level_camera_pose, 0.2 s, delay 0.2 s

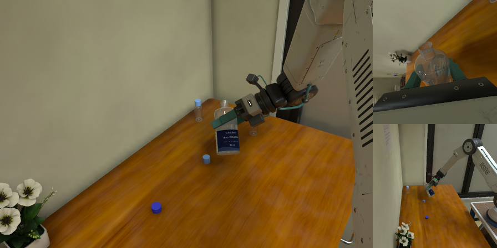R 62 455 658, -86 51 3, 40 63 66, 59. Camera 579, -4 56 83, 100 7 0
R516614415414551503540563566059

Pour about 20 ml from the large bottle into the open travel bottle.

R534619421414550491540578548056
